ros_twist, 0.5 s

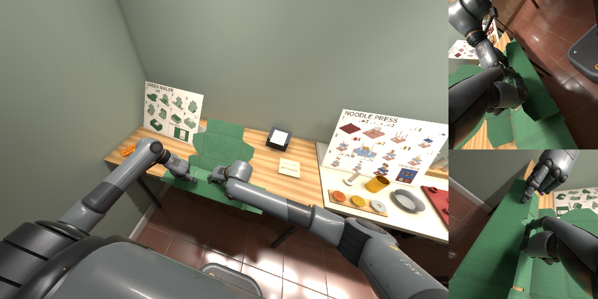R 479 154 817, 21 -6 -97, 21 98 -2, 0, tips 35 77 94, 30 110 121, 6 40 65, -13 38 60. L 438 327 848, 21 4 -98, -4 100 3, 0, tips 35 -78 94, 30 -113 119, 6 -40 65, -13 -38 60. Head 18 47. Camera 122 24 1454, 65 21 -73, 31 -95 0

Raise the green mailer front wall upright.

right_twist: {linear: {x: 0.000, y: 0.003, z: 0.000}, angular: {x: 0.00, y: 0.00, z: 0.00}}
right_gripper: {position: 0.000}
right_thumb: {thumb_x: 0.000, thumb_y: 0.000, thumb_z: 0.000}
right_index: {index_x: 0.000, index_y: 0.000, index_z: 0.000}
right_middle: {middle_x: 0.000, middle_y: 0.000, middle_z: 0.000}
right_ring: {ring_x: 0.000, ring_y: 0.000, ring_z: 0.000}
left_twist: {linear: {x: -0.020, y: 0.050, z: 0.090}, angular: {x: -0.05, y: 0.06, z: 0.25}}
left_gripper: {position: 0.000}
left_thumb: {thumb_x: 0.000, thumb_y: 0.000, thumb_z: 0.000}
left_index: {index_x: 0.000, index_y: 0.004, index_z: 0.003}
left_middle: {middle_x: 0.000, middle_y: 0.000, middle_z: 0.000}
left_ring: {ring_x: 0.000, ring_y: 0.000, ring_z: 0.000}
head: {pan: 0.00, tilt: 0.00}
